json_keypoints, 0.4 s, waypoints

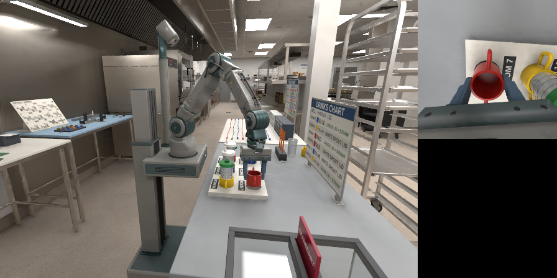R 424 -334 63, 0 0 -100, -99 -12 0, 56. Base. Camera 340 -1120 422, -11 96 -26, 99 12 0
{"arm": {"points": [424.6, -334.2, 183.2, 462.2, -329.3, 63.0, 386.3, -338.6, 63.3]}, "base": [0.0, 0.0, 0.000]}

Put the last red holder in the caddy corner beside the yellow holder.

{"arm": {"points": [424.9, -332.8, 166.7, 461.1, -328.0, 46.6, 387.9, -337.0, 46.8]}}
